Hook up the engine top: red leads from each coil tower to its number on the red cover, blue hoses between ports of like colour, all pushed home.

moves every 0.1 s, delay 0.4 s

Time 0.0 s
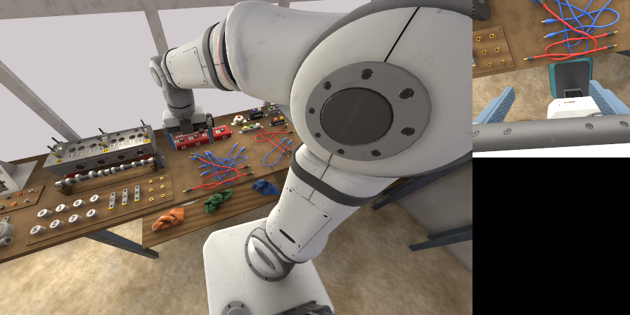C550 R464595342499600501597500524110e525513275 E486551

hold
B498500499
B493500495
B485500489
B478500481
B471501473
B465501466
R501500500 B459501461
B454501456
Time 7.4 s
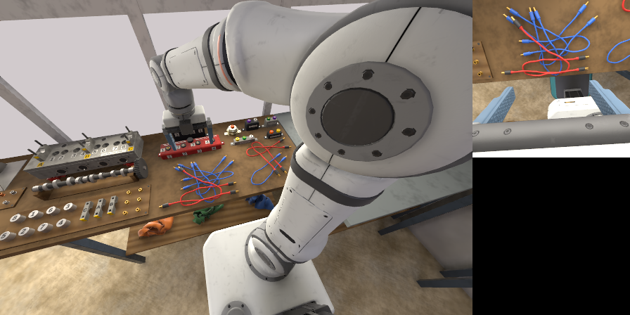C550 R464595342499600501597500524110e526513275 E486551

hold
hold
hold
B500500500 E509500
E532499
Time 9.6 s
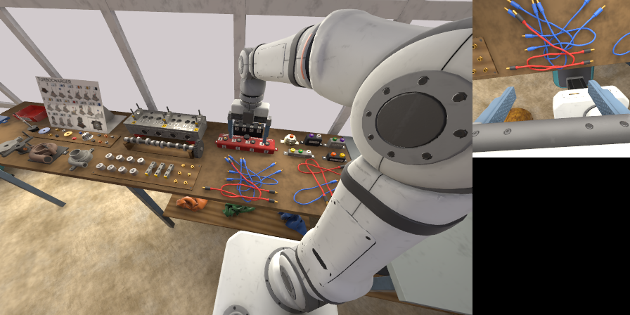C550 R507600356491596474595501470094e536516281 E510550

R492539506490537509462
R492536507493537508500
R493533509496538507500
R494530510498538506500
R495528509499538506500
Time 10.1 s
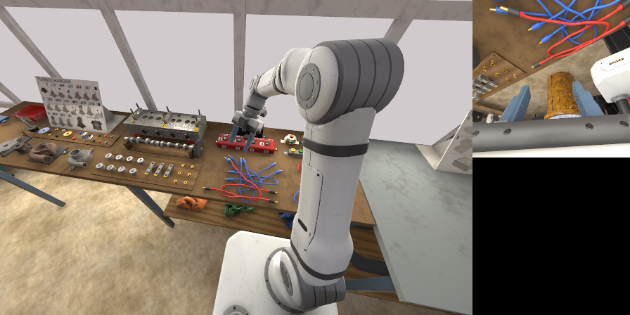C550 R501620362457582463566500425053e537525304 E510550

R496527510500539505500
R497526511501539504500
R498524511501538502500
R499522511501537501500
R500519509501534501500
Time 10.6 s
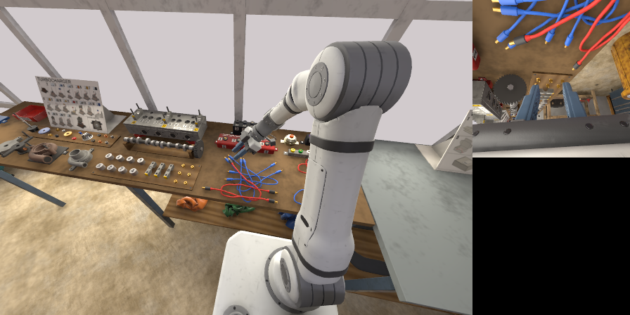C550 R498638368432574505493500400033e541525304 E510550

R501517508501530501500
R501516508501527500500
R499517509500522500500
R498516507500516500500
R499509505
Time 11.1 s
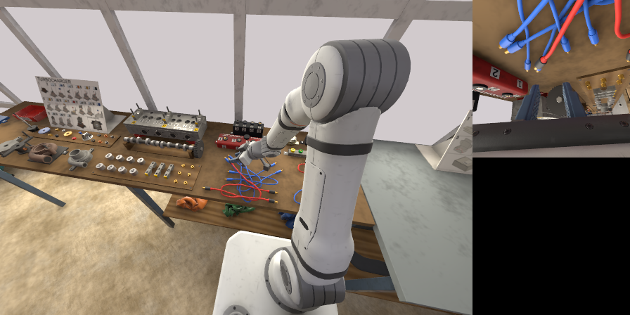C549 R498648372444572542440500420033e537525303 E510550

R500502502501503500500
hold
hold
R494509505498500499496
R490518510497500499500
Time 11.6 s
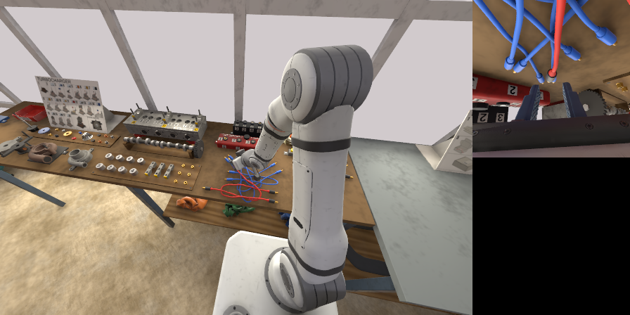C549 R497655375456572554423500437033e532527307 E510550

R489521511498500499500
R493518509
R496510504
R498504502500500500471
hold
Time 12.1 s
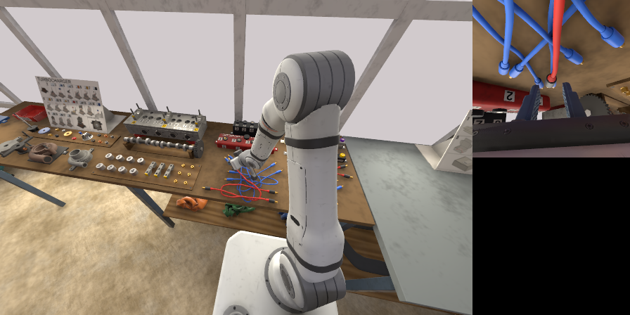C550 R494661378457574552422499437029e529531312 E510550

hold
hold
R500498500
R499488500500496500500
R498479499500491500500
